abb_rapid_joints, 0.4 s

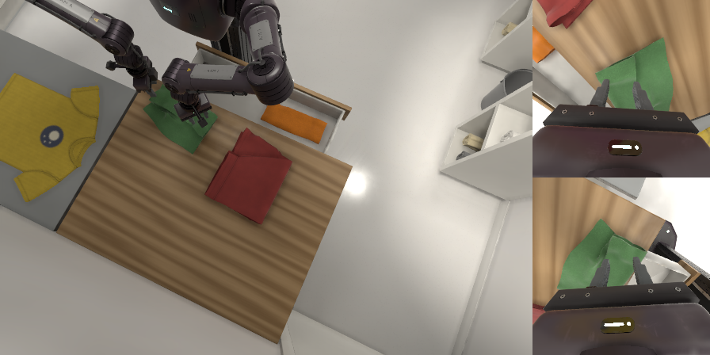R joints 115 26 -120 132 -62 5 74, 321 -88 947, 0 0 -100, -89 -45 0, 42. L joints 114 34 -120 128 -65 6 49, 356 121 947, 0 0 -100, 77 -64 0, 42. Torso joints 754. Base. Camera 651 517 2011, -18 -8 -98, -41 91 0
T_ROB_R: MoveAbsJ [115.3,26.4,-120.0,131.6,-61.7,5.3,73.8], vmax, fine, tool0;
T_ROB_R: g_MoveTo 41.6;
T_ROB_L: MoveAbsJ [113.6,34.3,-120.5,127.5,-65.3,5.6,49.3], vmax, fine, tool0;
T_ROB_L: g_MoveTo 42.2;
Set_torso [754.3];
Set_base [0.0,0.0,0.0];

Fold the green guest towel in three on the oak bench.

T_ROB_R: MoveAbsJ [114.1,27.9,-119.4,129.9,-63.3,5.4,86.2], vmax, fine, tool0;
T_ROB_L: MoveAbsJ [113.2,34.1,-120.6,124.3,-65.2,6.1,58.0], vmax, fine, tool0;
